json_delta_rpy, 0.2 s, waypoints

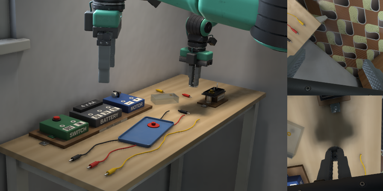R 376 -408 113, 0 0 -100, -83 55 0, 10. L 632 284 334, 0 0 -100, 0 100 0, 110. Base. Camera 554 1164 572, 0 -95 -31, -100 -2 5

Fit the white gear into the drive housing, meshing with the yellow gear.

{"right": {"position": {"x": -33.0, "y": -41.0, "z": -0.9}, "rotation": {"roll": 0.0, "pitch": 0.1, "yaw": 0.0}, "grip": 0.00}, "left": {"position": {"x": 0.0, "y": -0.1, "z": 0.0}}, "base": {"forward": 0.0, "left": 0.1, "turn_left": 0.0}}
